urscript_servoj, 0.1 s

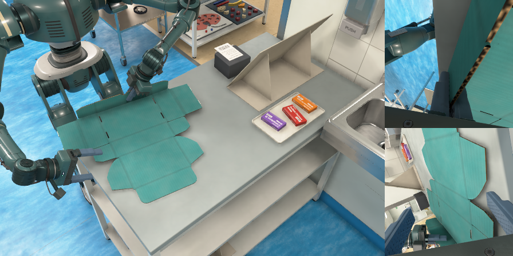R joints 56 35 -45 50 116 -81 6, 593 -201 959, 8 88 -47, -8 -46 -88, 100. L joints 79 42 -94 108 108 -67 -38, 358 70 931, -32 -42 -85, 95 -18 -26, 3. Torso joints 432. Base. Camera 1345 -377 1888, -54 41 -73, 61 79 -1
servoj([0.9817, 0.6060, -0.7924, 0.8791, 2.0307, -1.4061, 0.1054]) # right
rq_move(24) # right
servoj([1.3709, 0.7311, -1.6438, 1.8770, 1.8784, -1.1769, -0.6694]) # left
rq_move(249) # left
set_torso([0.432])
set_base([0.000, 0.000, 0.0000])

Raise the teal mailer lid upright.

servoj([0.9806, 0.6064, -0.7941, 0.8819, 2.0267, -1.4022, 0.1034]) # right
servoj([1.4620, 0.8175, -1.6061, 2.0683, 1.7882, -1.1302, -0.5779]) # left
rq_move(255) # left
